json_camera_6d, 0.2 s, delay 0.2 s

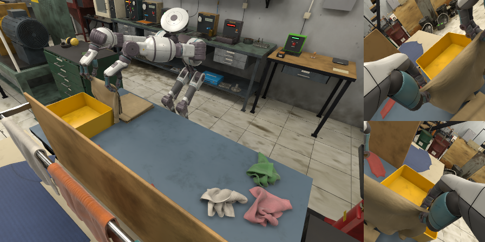R -584 -285 1227, -6 81 58, -56 46 -69, 1, tips 23 51 151, 29 73 154, 6 71 154. L -400 -199 1133, -6 80 60, 77 -34 54, 3, tips 24 -49 151, 29 -73 155, 6 -71 153. Base. Camera 825, 5 -79 -61
{"right": {"position": [-0.584, -0.285, 1.227], "rotation": [0.827, 0.368, -0.424, -0.558, 0.458, -0.692], "gripper": 0.001, "thumb": [0.023, 0.051, 0.151], "index": [0.029, 0.073, 0.154], "middle": [0.006, 0.071, 0.154]}, "left": {"position": [-0.400, -0.199, 1.133], "rotation": [-0.636, -0.495, 0.592, 0.769, -0.342, 0.540], "gripper": 0.003, "thumb": [0.024, -0.049, 0.151], "index": [0.029, -0.073, 0.155], "middle": [0.006, -0.071, 0.153]}, "base": [0.000, 0.000, 0.000]}

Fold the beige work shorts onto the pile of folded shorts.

{"right": {"position": [-0.583, -0.275, 1.238], "rotation": [0.827, 0.368, -0.424, -0.558, 0.458, -0.692], "gripper": 0.000, "thumb": [0.025, 0.071, 0.142], "index": [0.029, 0.054, 0.147], "middle": [0.006, 0.064, 0.150]}, "left": {"position": [-0.398, -0.187, 1.144], "rotation": [-0.636, -0.496, 0.592, 0.769, -0.341, 0.540], "gripper": 0.000, "thumb": [0.024, -0.071, 0.142], "index": [0.029, -0.054, 0.147], "middle": [0.006, -0.065, 0.150]}, "base": [0.000, 0.000, 0.000]}
